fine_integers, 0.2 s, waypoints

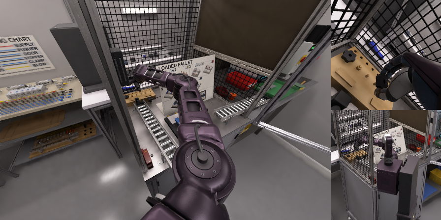R 573 -547 108, 6 -16 -99, 86 -49 14, 30, tips 13 17 104, 20 59 105, 5 59 105, -8 35 48, -18 34 43. Base. Head -60 43. Camera 92 -75 515, 36 -63 -68, -87 -50 0
57285,-54668,10763,25749,14820,-350,3008,1316,1657,10425,1977,5906,10517,474,5946,10508,-815,3517,4763,-1821,3448,4305,0,0,0,-10504,7506

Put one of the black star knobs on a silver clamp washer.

55554,-51216,11322,25228,16552,877,1598,1423,2744,10234,1917,5379,10416,543,5503,10393,-816,3602,4677,-1808,3499,4302,88,42,4,-10499,7506
